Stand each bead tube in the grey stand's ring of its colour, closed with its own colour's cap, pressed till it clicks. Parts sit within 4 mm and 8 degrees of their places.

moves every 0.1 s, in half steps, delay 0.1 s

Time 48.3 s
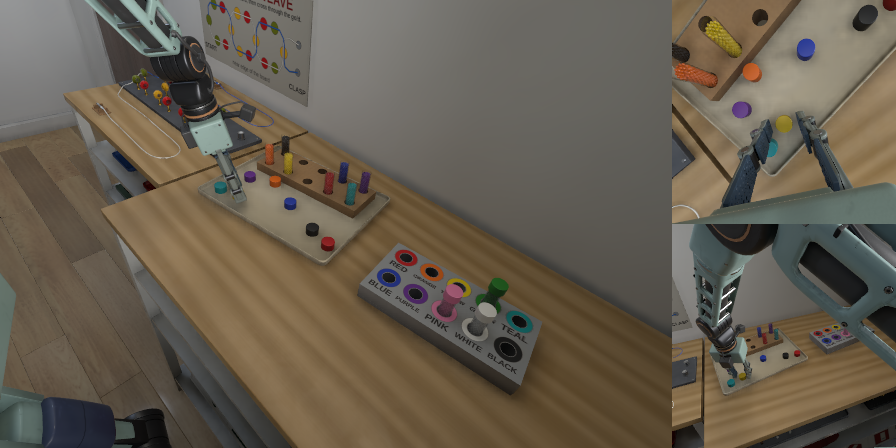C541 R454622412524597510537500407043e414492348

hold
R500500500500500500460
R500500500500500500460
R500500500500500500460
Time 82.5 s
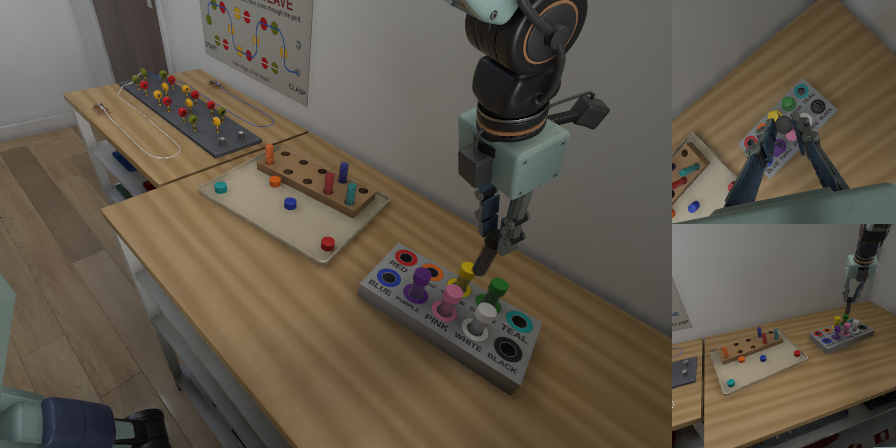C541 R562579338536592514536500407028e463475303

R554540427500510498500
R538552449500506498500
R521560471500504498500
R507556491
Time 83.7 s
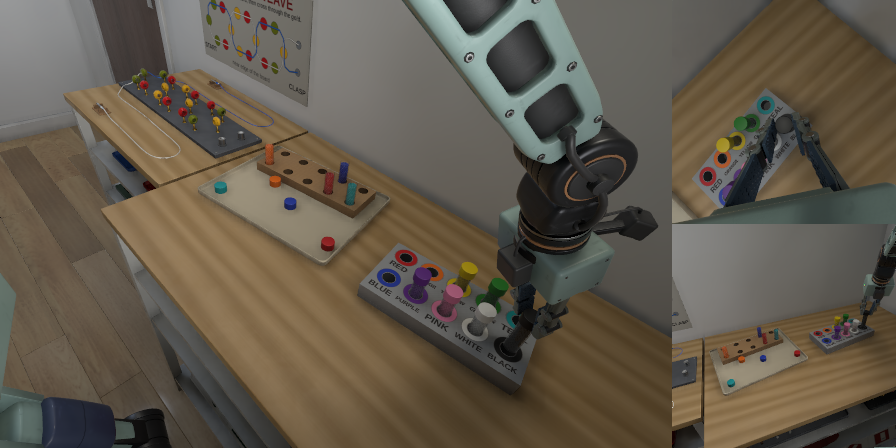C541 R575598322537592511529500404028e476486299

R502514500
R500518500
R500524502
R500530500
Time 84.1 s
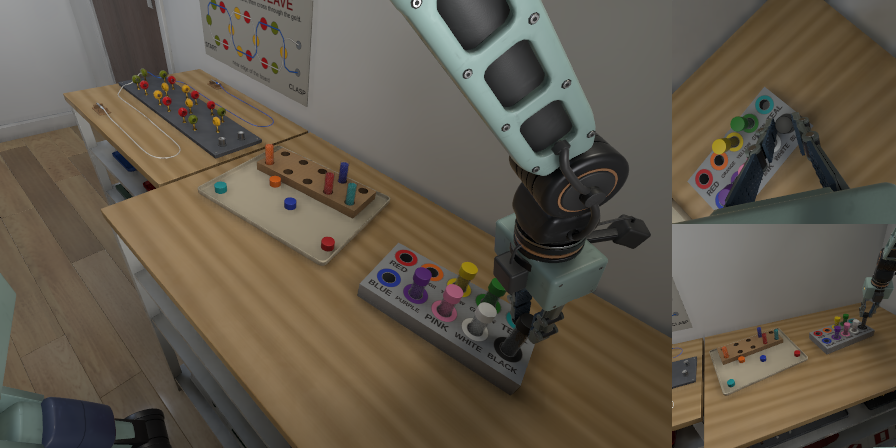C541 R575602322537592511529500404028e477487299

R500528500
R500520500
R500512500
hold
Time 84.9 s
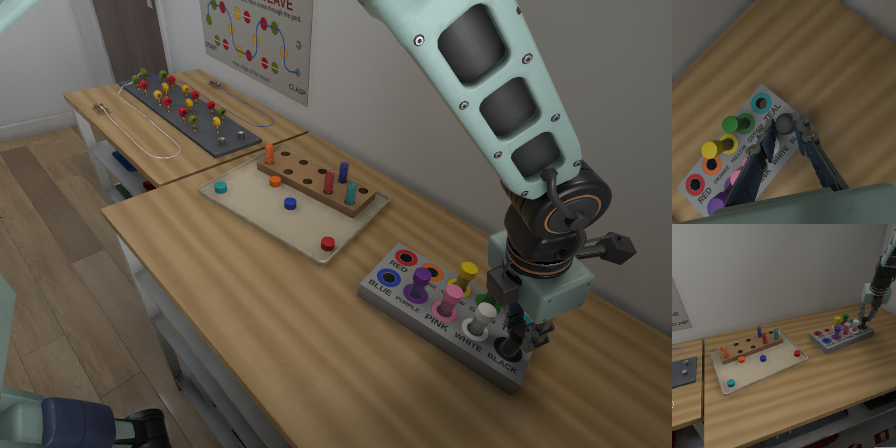C541 R575607322537592511529500404028e480490299

hold
hold
hold
R500496500
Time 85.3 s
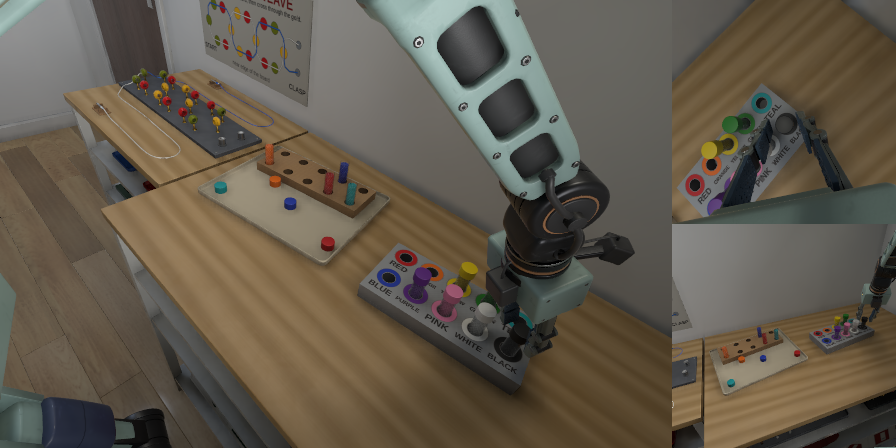C541 R575607322537592511529500404043e480490299

R500480500
R498464500
R487458510
R475462523500496502500
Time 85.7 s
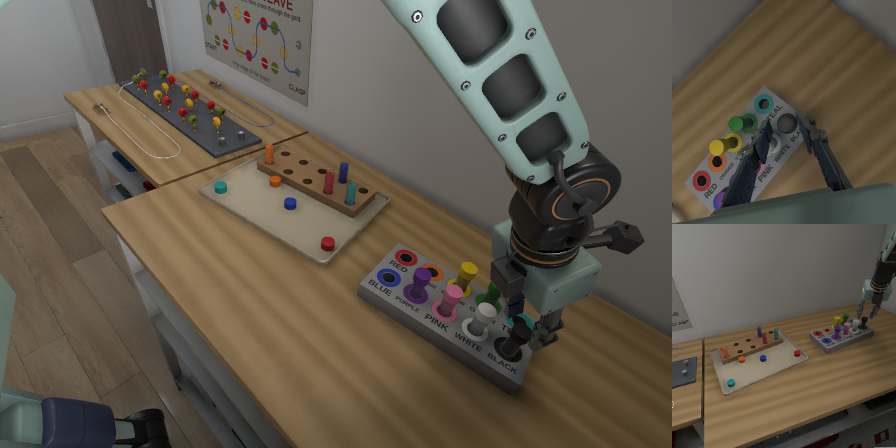C541 R574602322537592511529500404043e478488299

R453470544498492502500
R437480560498492502500
R428488569498490502500
R426492572498488502500
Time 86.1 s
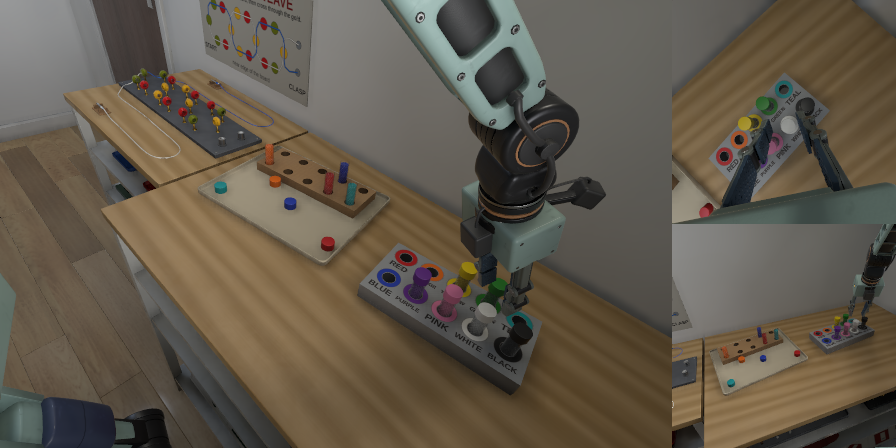C541 R563596333536593513534500406043e471481302

R422498574498486502500
R422500574498484502500
R422504574498482502500
R420506574499482504500
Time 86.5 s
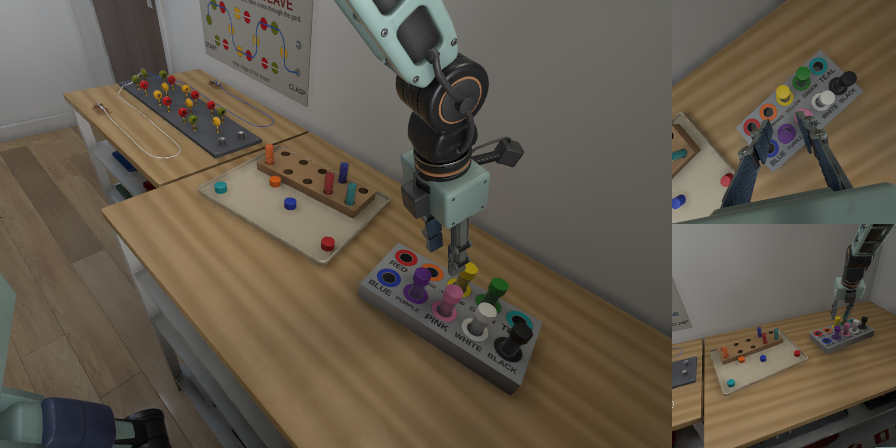C541 R546596348533593515544499410043e461476308

R422506574499484504500
R421508576499482504500
R421510576498482502500
R424512572498482502500
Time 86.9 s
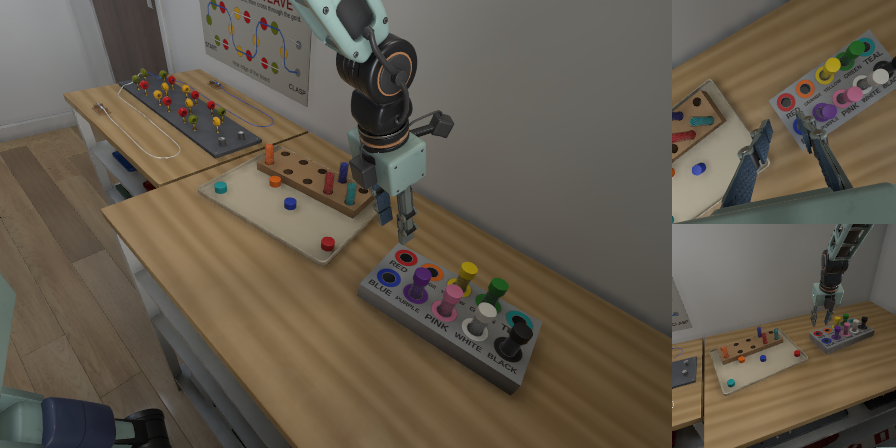C541 R529597365529594518556499417043e454474313

R424514574500482504500
R422516574500482504500
R422518574498482502500
R422518572498484502500
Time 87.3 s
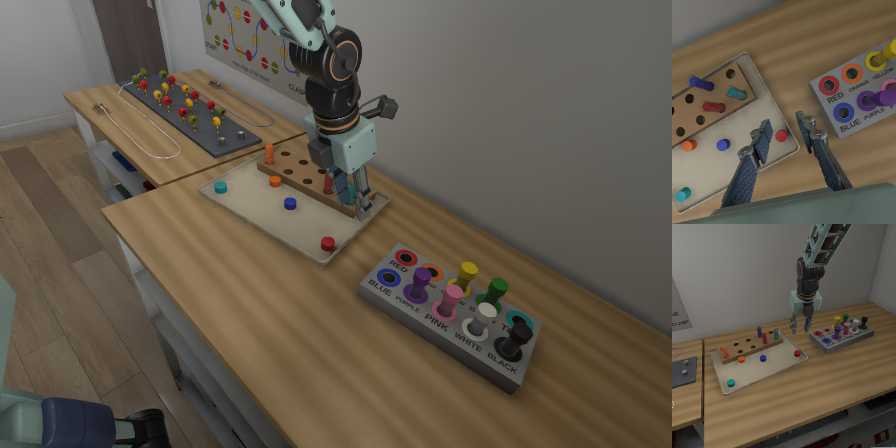C541 R512600380525595521566499425043e448475319

R422522574498484502500
R426524572500486502500
R424530572500486502500
R430532569500488502500
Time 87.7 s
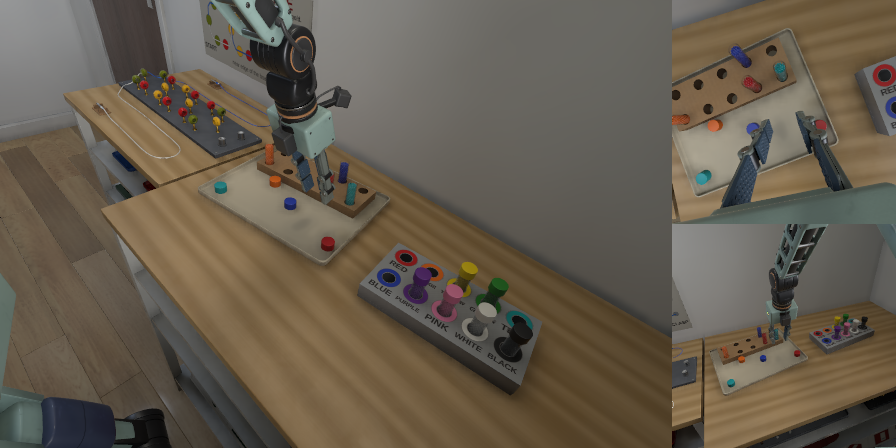C541 R496605396521595522574499433043e443478328

R439538558498490502500
R455542544500494502500
R475540523
R491534507502498500500
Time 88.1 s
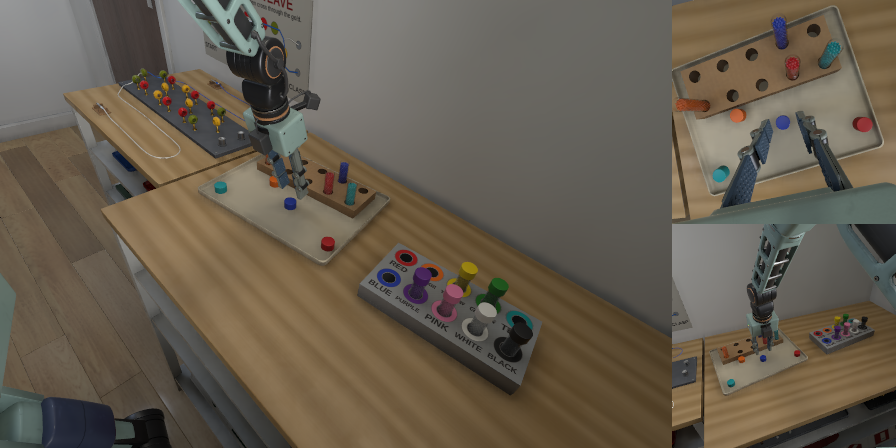C541 R484614407518596523578500438043e438485337

R498518500500498500500
R500506500
hold
hold
R500510500
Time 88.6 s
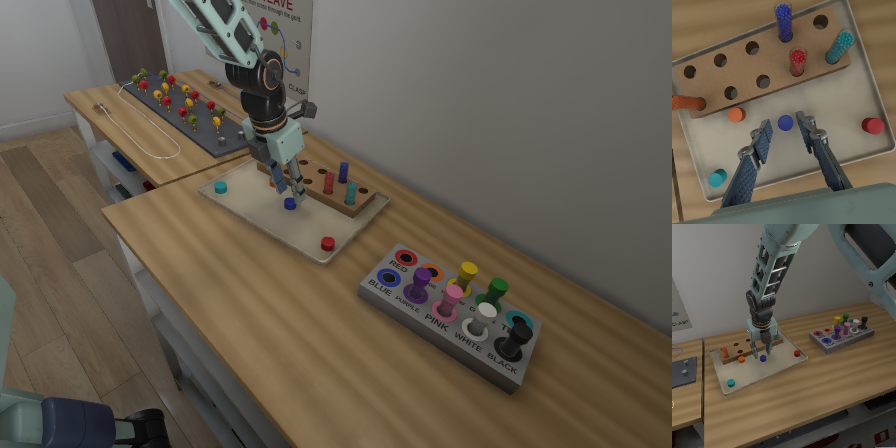C541 R483617408518596523579500438043e439487339

R502520498
R502524498
R500520500
R500514502
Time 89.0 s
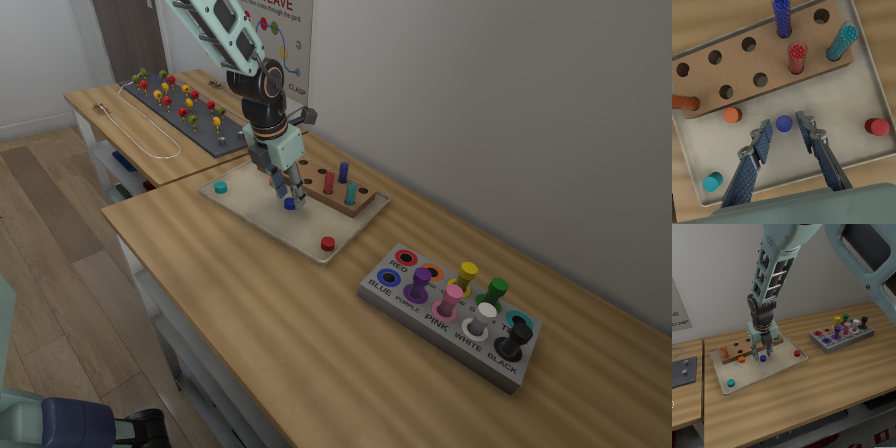C541 R483621407518596523579500438043e440489340

R500508500
R500502500
hold
R500500500500500500460
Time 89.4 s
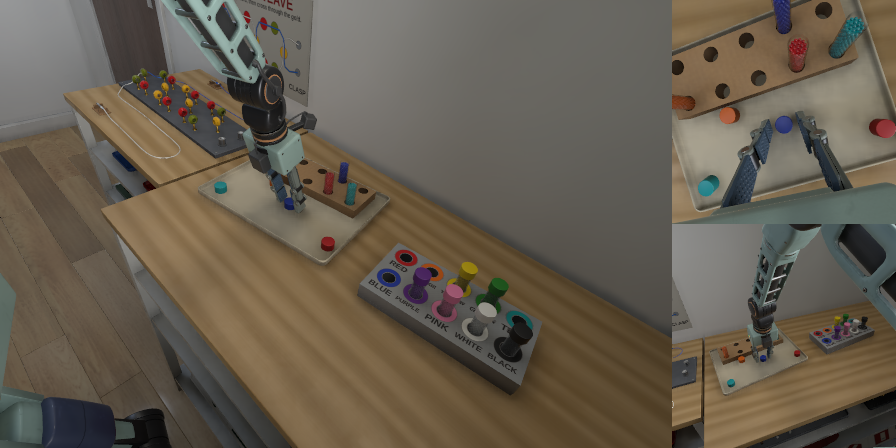C541 R483623407518596523579500438043e440490341

R500500500500500500460
R500500500500500500460
hold
hold
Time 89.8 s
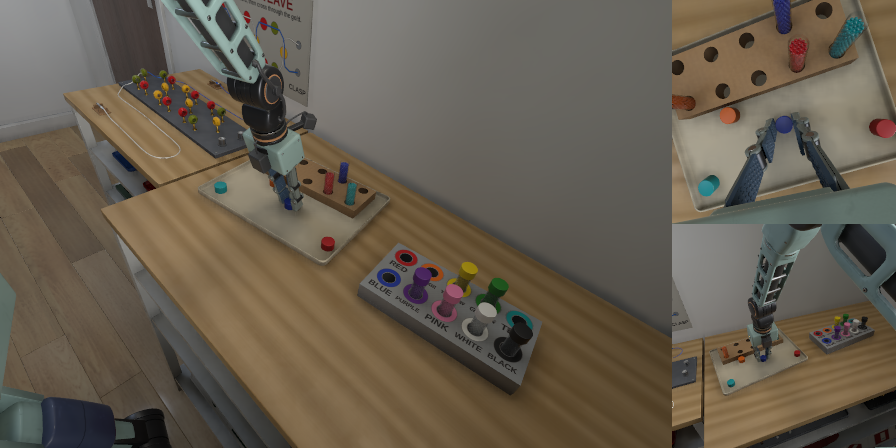C541 R483623407518596523579500438027e440490341

hold
R500498500
R500480500
R502458502
R513438508500502500500e488474483
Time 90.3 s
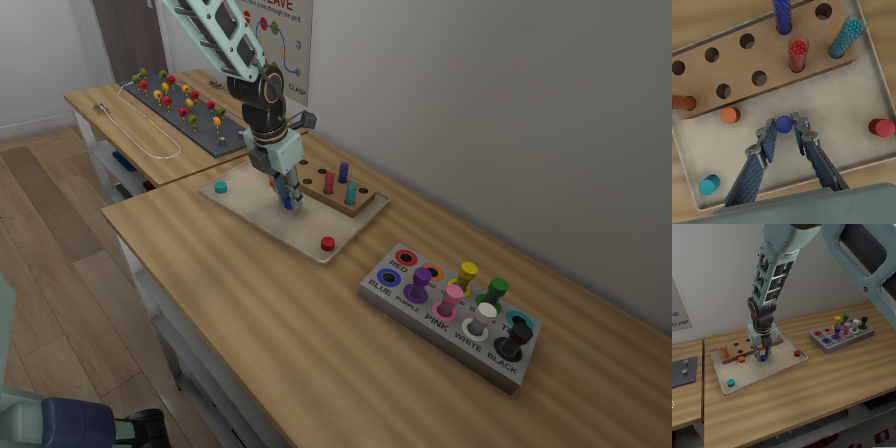C541 R483621408518596523579500438027e440489340

R529426521500504500500e490480487
R542426533500506500500
R555432542500508500500
R566442548500508500500
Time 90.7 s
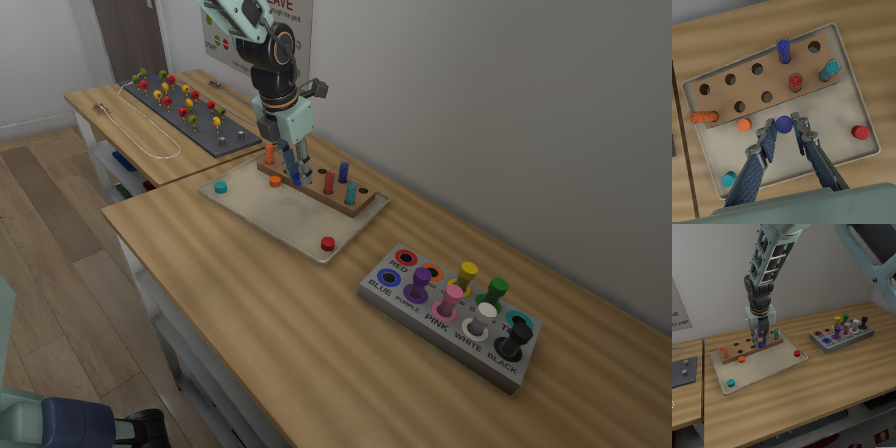C541 R489606412519595523577500436027e439485337

R571450554500508500500
R569468552500508500500
R567482552502506500500
R555506542502504498500
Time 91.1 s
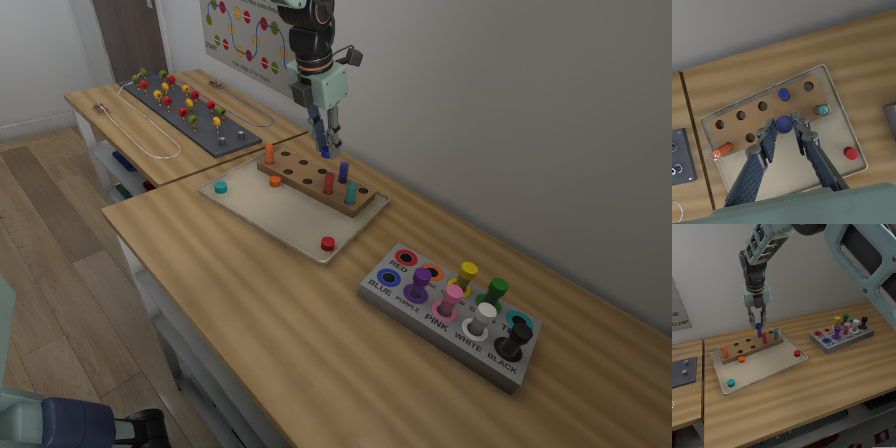C541 R503596423519596521573500432027e445494341

R538524530502504498500
R520532516
R507530507
R500518502
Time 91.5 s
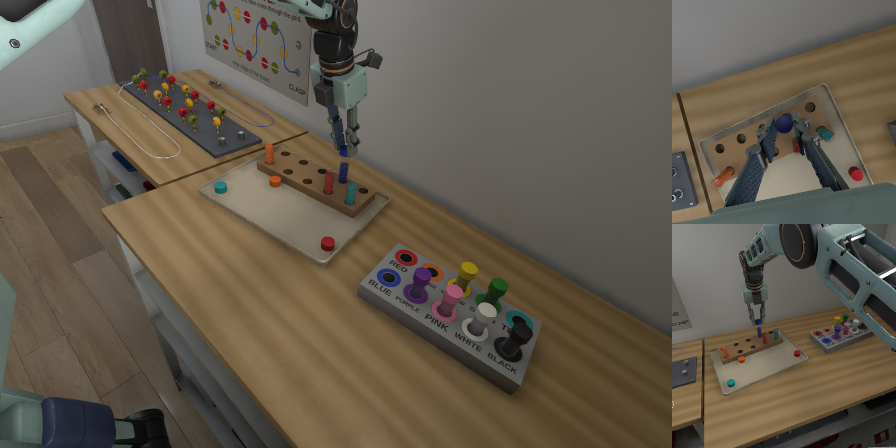C541 R512600430520596520571500430027e451506346

hold
hold
R500500500
hold
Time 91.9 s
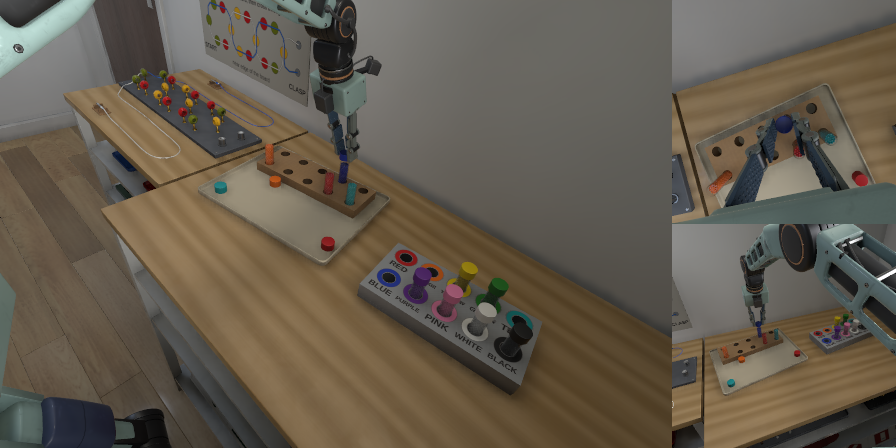C541 R512602430521596521571500430027e451507346

R500504500
R502510502
R502516502
R500518502
R500516500
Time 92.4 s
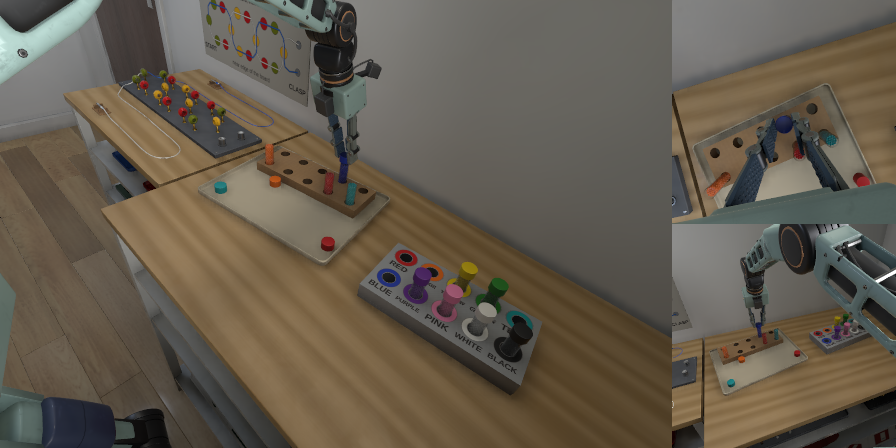C541 R513604430521596521571500430027e451508347

R500516500
R498518498
R498518498
R498522496
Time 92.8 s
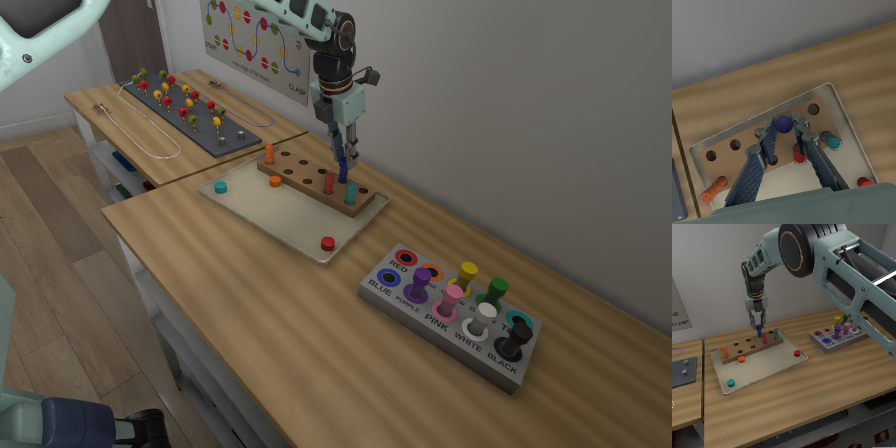C541 R512607430521596521571500430027e451509347

R498526496
R496528497498500502500
R498526496
hold
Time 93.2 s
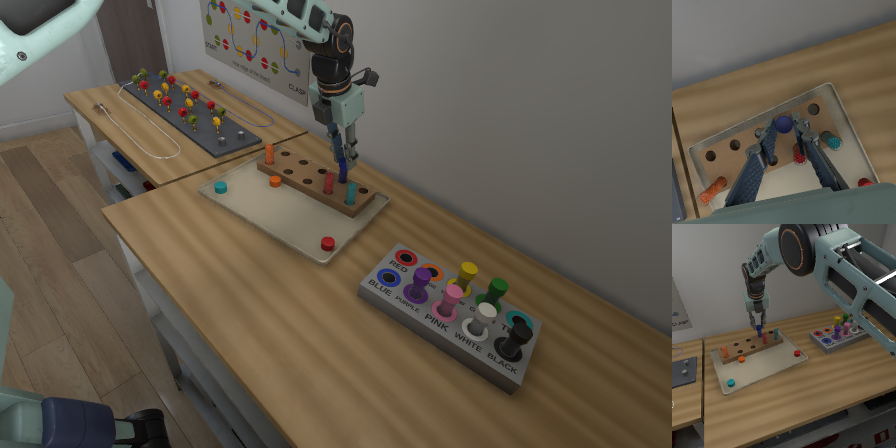C541 R512607430522595522571500430027e451509347

hold
R498528496
R498530496
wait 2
R498516498
R500500500
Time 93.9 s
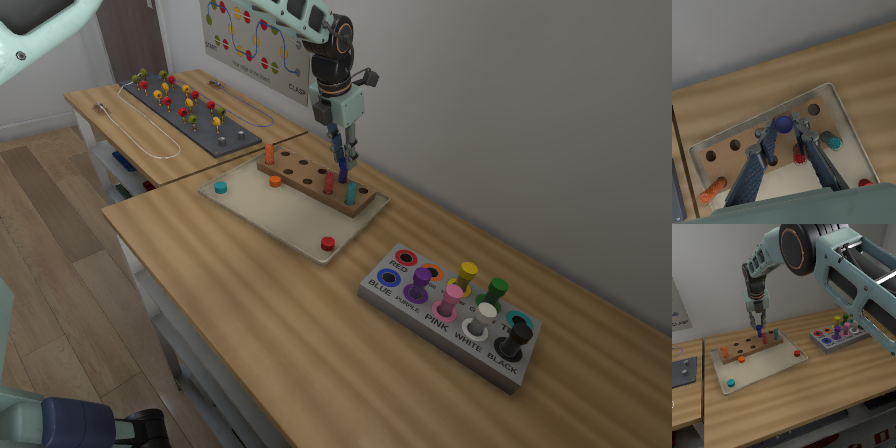C541 R512607430522595523571500430027e451509347

R500476500
R500452500
R500434500
R501432496
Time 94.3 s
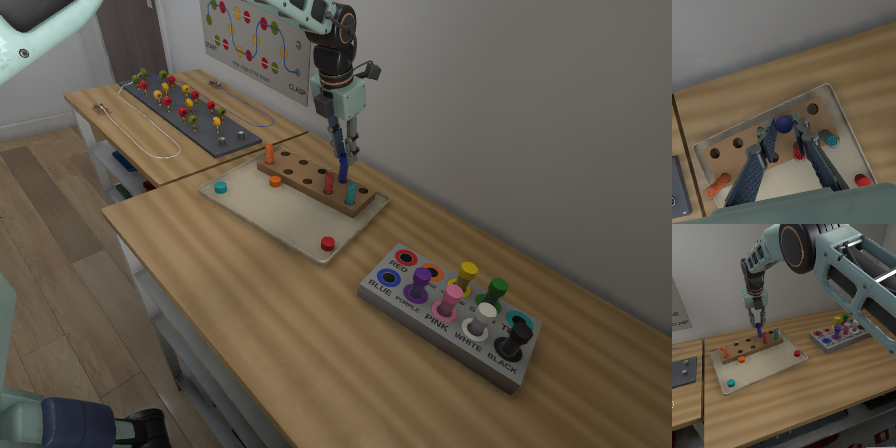C541 R512602430521596521571500430027e451507346

R506440479500502500500
R511450460500504500500
R516460434500504500500
R522470415498506500500
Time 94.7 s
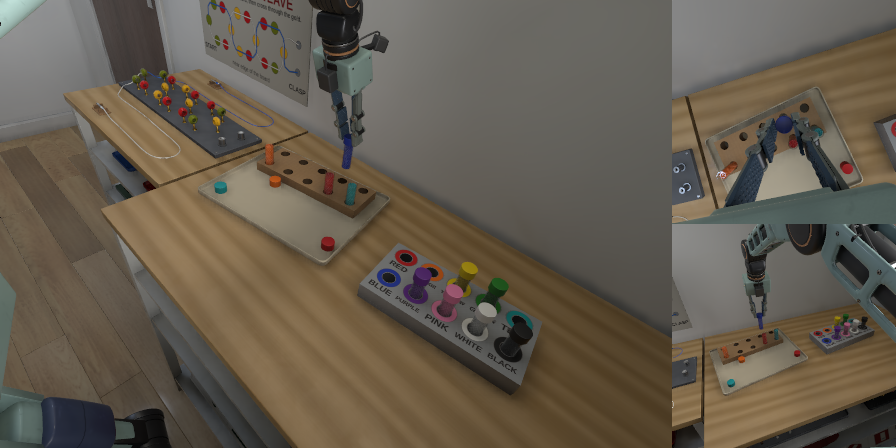C541 R514589426521595521570500429027e450498342

R525478404498506500500
R524486402500508500500
R524492400500508500500
R524494398498508500500
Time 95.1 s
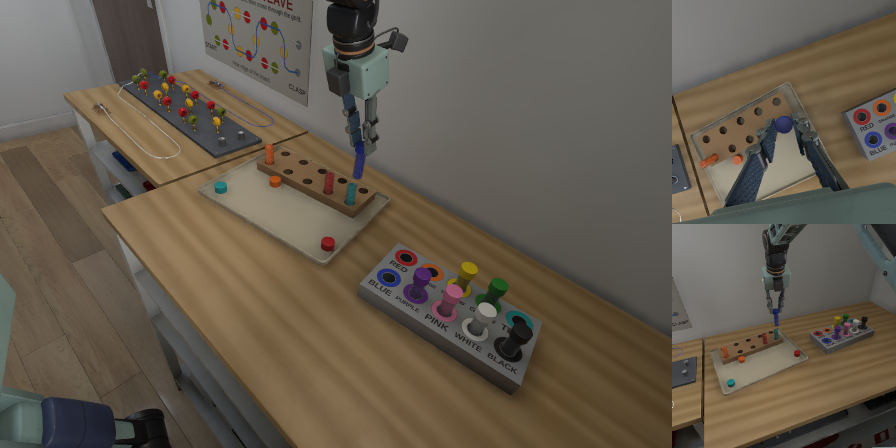C541 R519584406523595521567500426027e449484330

R524500400498508500500
R526504400498510500500
R526508400500510500500
R526512400500508500500
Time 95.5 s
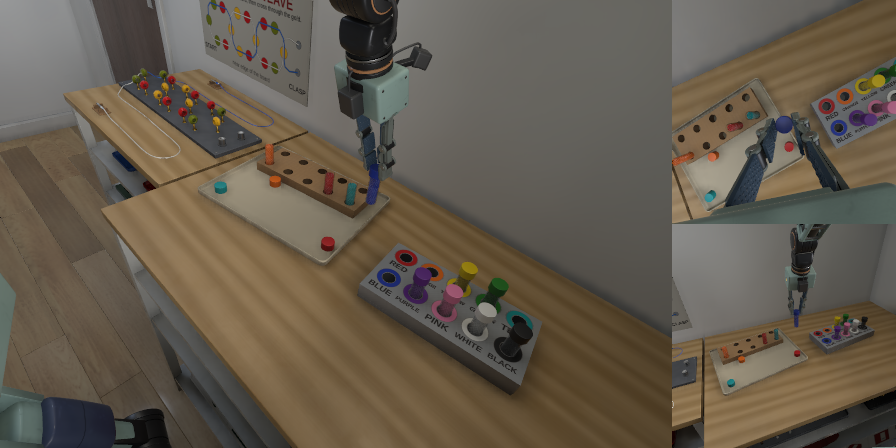C541 R524584384524595519562500421027e449475320

R526520402498506500500
R525526406498506500500
R519534421498506500500
R515542438
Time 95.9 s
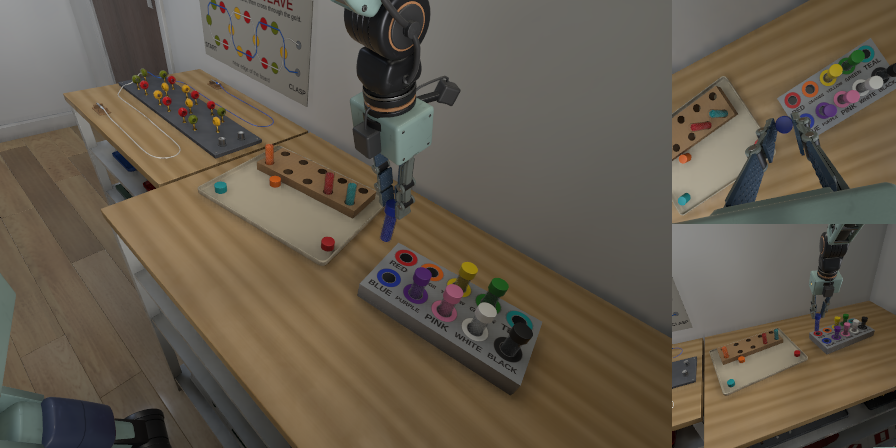C541 R530588363525595518558500418027e451471310

R510542467500504500500e516510500
R504536487e513512508
R500520498e507508507
Re500502502
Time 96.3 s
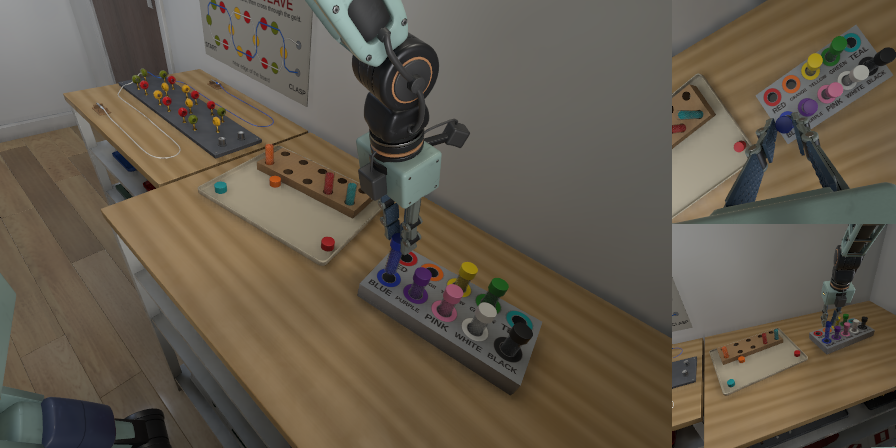C541 R532596354526595517555500417027e455473309

hold
hold
R502504498
R501510496
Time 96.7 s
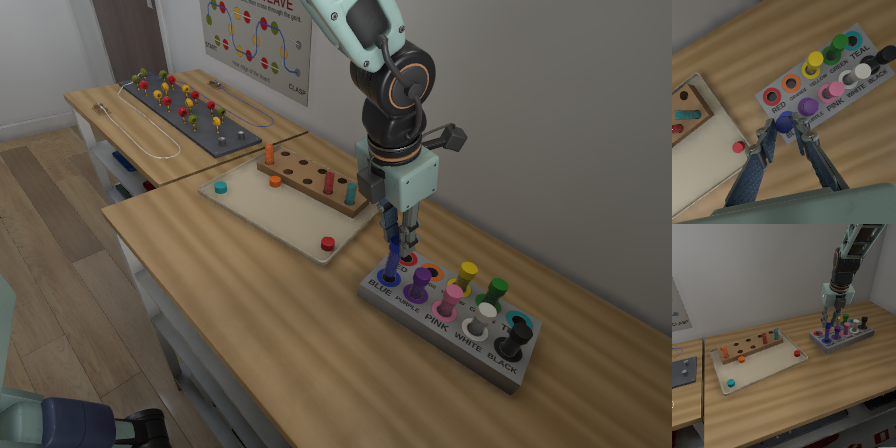C541 R532597354526595517555500417027e455473309

R502514498
R500518500
R500524500
R500530500
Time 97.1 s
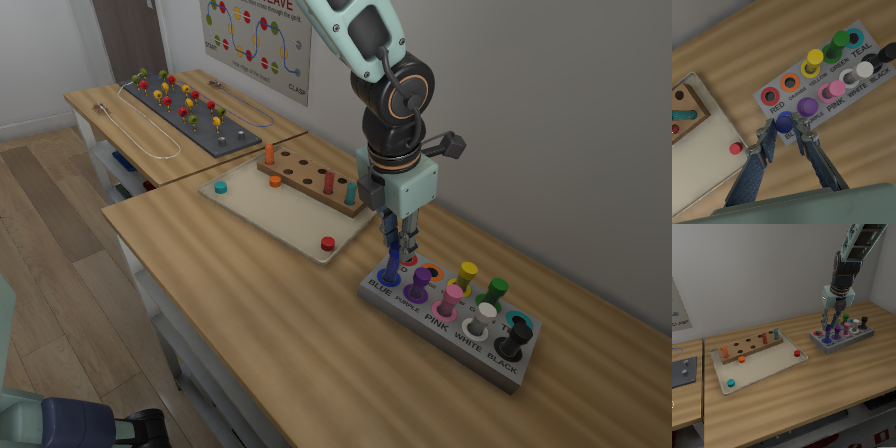C541 R532600354526595517555500417027e457474310

R500528500
R500522502
R500510500
R500504500
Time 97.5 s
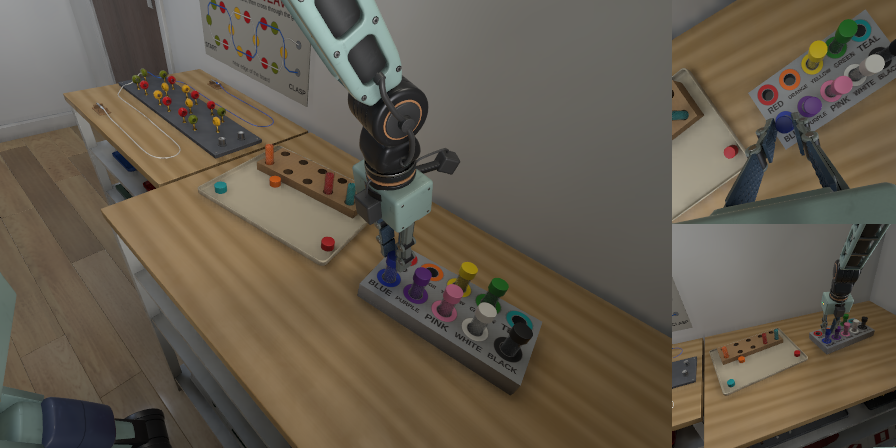C541 R532606354526595517555500417027e460477311

hold
hold
R500502500500500500516
hold
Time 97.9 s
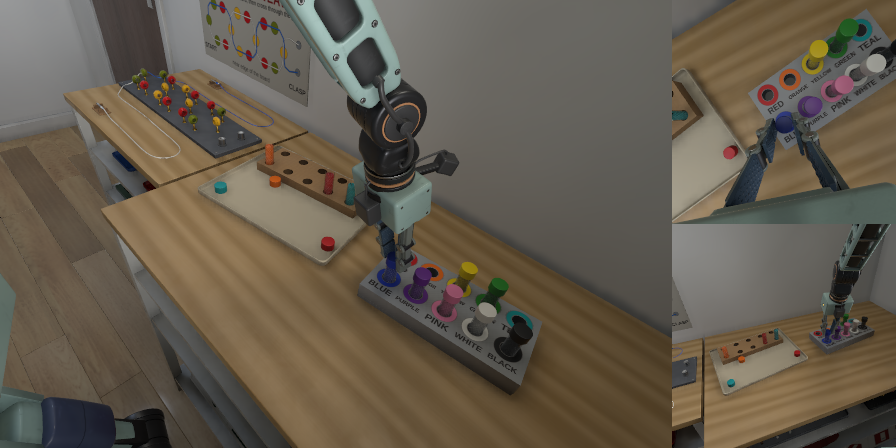C541 R532606354526595517555500417027e460477311

hold
hold
hold
hold
R500488500
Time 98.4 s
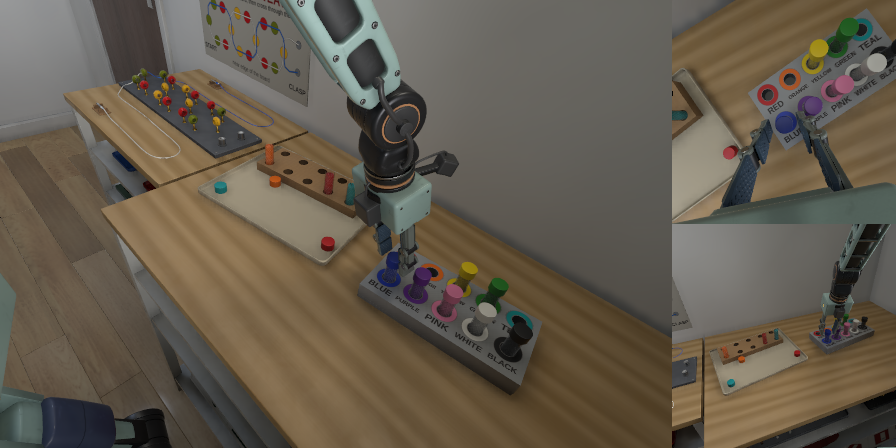C541 R532606354526595517555500417043e460477311

R500470500
R493456507500498500500
R481456523500496502500
R463466545498494502500
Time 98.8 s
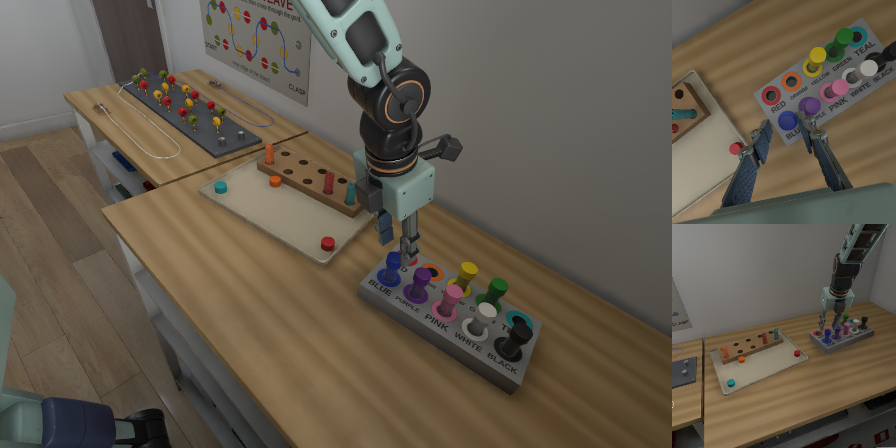C541 R531600355525595518556500417043e457475310

R448476565498494500500
R435486580498492500500
R430494585498488500500
R430502587500486502500
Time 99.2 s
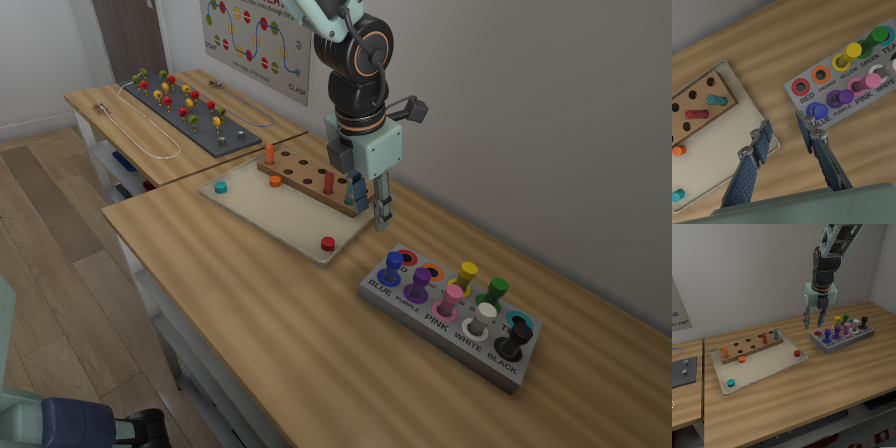C541 R519595369524595518561500421043e449472314

R428508587500486502500
R430512587500486502500
R430514585498486502500
R430516587498486502500
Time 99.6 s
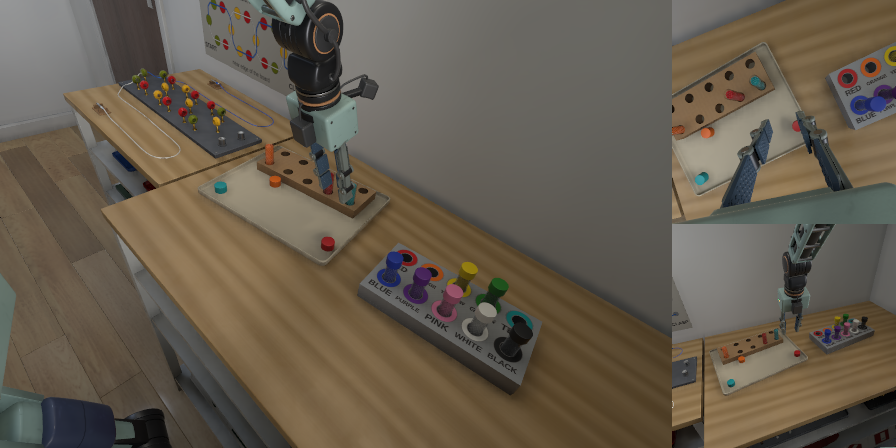C541 R504597388521596520569500427043e443474322

R432520583500486502500
R434522585500486500500e473528546
R434524583500486500500e472532550
R432530583500486502500
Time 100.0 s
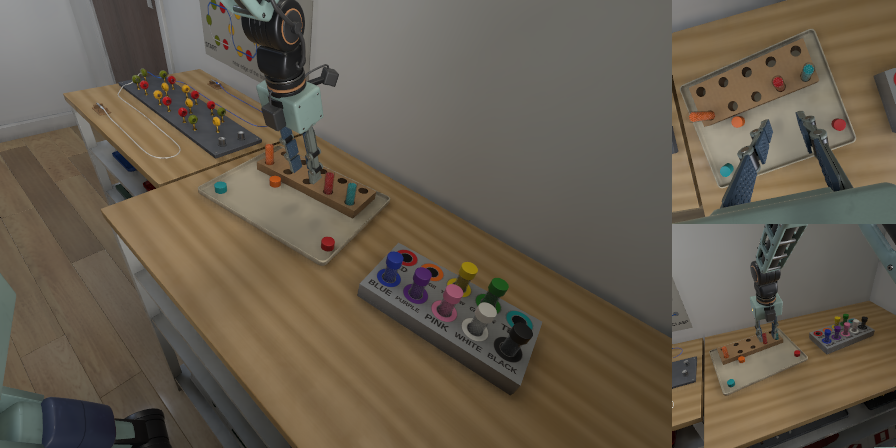C541 R489601406518596520576499435043e438480332

R434536583500488502500
R441542574500490500500
R449548561500492500500
R467548542
